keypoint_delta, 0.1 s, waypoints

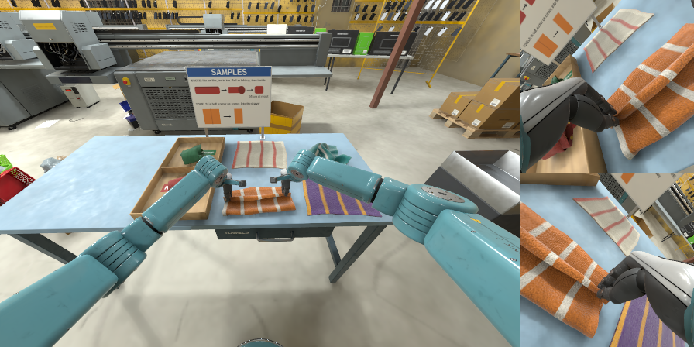R 102 522 470, 0 99 -11, -7 11 99, 0, tips 15 38 125, 22 50 126, 5 50 125. L -126 523 447, 0 99 -10, 6 -10 -99, 0, tips 17 -35 125, 22 -50 126, 5 -47 125. Base. Head 0 42. Camera 1384, 0 67 74, 100 0 0

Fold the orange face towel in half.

R497508510500500500500500500t505538479i497475487m500489494 L497508507500500502500500502t503461480i496526486m500511494 B500500500 E505495
